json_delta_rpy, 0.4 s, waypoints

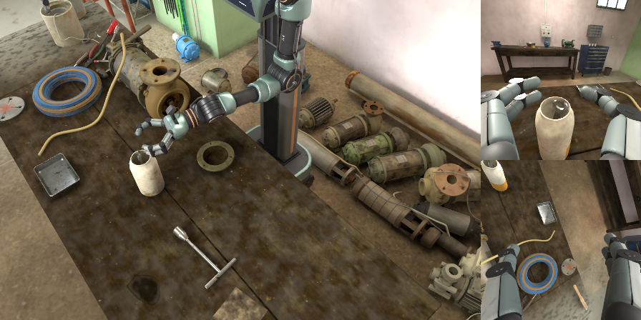R 713 -249 505, 50 30 -81, 86 -30 42, 126, tips 0 -75 146, 12 74 147, -12 74 147. L 643 195 216, 98 -19 -7, -19 -98 0, 57, tips 0 38 136, 12 -37 138, -12 -37 138. Camera 865 1013 1106, -35 -50 -79, -77 63 -5

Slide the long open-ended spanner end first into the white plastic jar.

{"right": {"position": {"x": -0.8, "y": 0.1, "z": 0.4}, "rotation": {"roll": -0.1, "pitch": 0.0, "yaw": 0.0}, "index": {"index_x": 0.0, "index_y": -0.1, "index_z": 0.0}, "middle": {"middle_x": 0.0, "middle_y": -0.1, "middle_z": 0.0}}, "left": {"position": {"x": -57.0, "y": 11.7, "z": 30.7}, "rotation": {"roll": 0.0, "pitch": -0.1, "yaw": 0.0}, "grip": 0.46, "thumb": {"thumb_x": 0.0, "thumb_y": 0.9, "thumb_z": 0.7}, "index": {"index_x": 0.0, "index_y": -1.0, "index_z": 0.4}, "middle": {"middle_x": 0.0, "middle_y": -0.8, "middle_z": 1.0}}}
